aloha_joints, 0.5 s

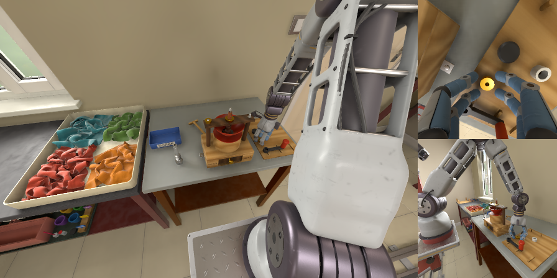R joints 24 38 115 0 27 31, 750 -206 29, 0 0 -100, 58 -82 0, 29, tips 18 -23 147, 18 22 147, -18 21 147, -18 -22 147. Torso joints 372. Camera 304 174 583, 67 -14 -73, -21 -98 0
[0.424, 0.671, 2.006, -0.007, 0.463, 0.538, 0.23, 0.018, -0.023, 0.147, 0.018, 0.022, 0.147, -0.018, 0.021, 0.147, -0.018, -0.022, 0.147, 0.372]

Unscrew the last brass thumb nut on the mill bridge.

[0.420, 0.540, 1.999, -0.006, 0.603, 0.668, 0.25, 0.018, -0.024, 0.147, 0.018, 0.023, 0.147, -0.018, 0.023, 0.147, -0.018, -0.023, 0.147, 0.372]
